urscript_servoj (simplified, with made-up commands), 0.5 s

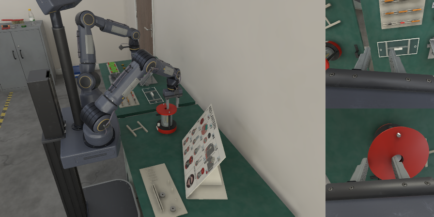R joints -28 59 -1 73 -20 59 -51, 525 41 158, 0 0 -100, -100 0 0, 50. L joints -22 7 -42 102 -15 67 -26, 381 372 308, 0 0 -100, 20 98 0, 40. Torso joints 584. Base. Camera 59 -1211 983, 26 81 -53, 95 -31 -1
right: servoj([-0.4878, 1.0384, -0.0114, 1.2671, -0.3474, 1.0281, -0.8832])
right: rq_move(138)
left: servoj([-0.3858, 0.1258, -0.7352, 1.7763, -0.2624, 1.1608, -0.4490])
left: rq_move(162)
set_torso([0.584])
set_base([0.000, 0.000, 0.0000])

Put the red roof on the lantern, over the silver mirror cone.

right: servoj([-0.4842, 1.0453, -0.0118, 1.2657, -0.3483, 1.0222, -0.8847])
right: rq_move(155)
